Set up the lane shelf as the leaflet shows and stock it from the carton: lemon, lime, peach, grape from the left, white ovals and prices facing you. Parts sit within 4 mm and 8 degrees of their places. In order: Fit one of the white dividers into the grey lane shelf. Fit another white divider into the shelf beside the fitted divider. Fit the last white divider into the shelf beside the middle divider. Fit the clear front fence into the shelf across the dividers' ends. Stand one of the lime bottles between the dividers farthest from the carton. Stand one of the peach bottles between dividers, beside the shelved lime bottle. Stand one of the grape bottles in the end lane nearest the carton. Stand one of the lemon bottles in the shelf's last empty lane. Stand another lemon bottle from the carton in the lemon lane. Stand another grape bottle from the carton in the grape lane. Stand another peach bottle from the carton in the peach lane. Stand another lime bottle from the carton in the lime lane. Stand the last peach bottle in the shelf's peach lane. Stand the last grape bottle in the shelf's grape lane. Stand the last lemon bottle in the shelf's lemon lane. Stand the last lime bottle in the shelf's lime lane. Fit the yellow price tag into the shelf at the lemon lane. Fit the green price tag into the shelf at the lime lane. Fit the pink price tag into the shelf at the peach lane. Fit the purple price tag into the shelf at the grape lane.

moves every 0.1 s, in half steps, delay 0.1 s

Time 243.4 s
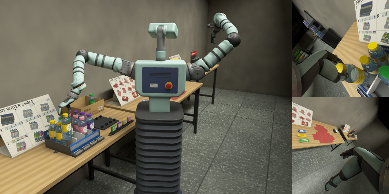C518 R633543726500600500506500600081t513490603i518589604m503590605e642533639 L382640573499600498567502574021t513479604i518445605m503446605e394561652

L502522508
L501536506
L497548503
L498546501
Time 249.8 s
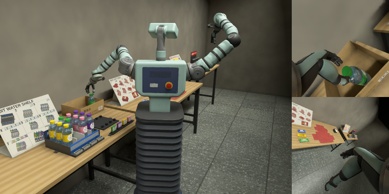C518 R634543726500600500506500600081t513490603i518589604m503590605e642533639 L381651740500600500584500445045t513489604i518432605m503432606e453559722

L500520496t500495500i500505500m500506499
L501540493500502500500e506552513
L500534496t500495500i500505500m500505500e509546511
L499516498t500496500i500505500m500505500e505530506
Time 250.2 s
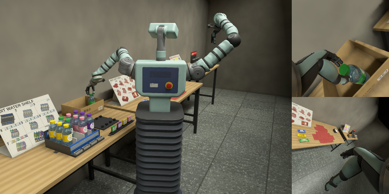C518 R634543726500600500506500600081t513490603i518589604m503590605e642533639 L382657739500600499583500444037t513486604i518436605m503437605e454566724

L499504498t500496500i500504500m500504500
Lt500496500i500504500m500505500
Lt500496500i500504500m500505500
Lt500496500i500504500m500505500
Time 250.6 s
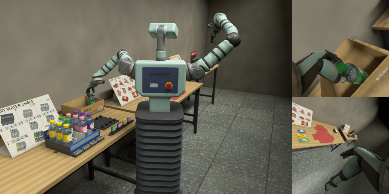C518 R634543726500600500506500600081t513490603i518589604m503590605e642533639 L382659740500600500583500444028t513482604i518441605m503442605e455567724

Lt500496500i500504500m500505500
Lt499500500i500505500m500505500
Li500499500m500505500
Lt500498500i500501500m500500499
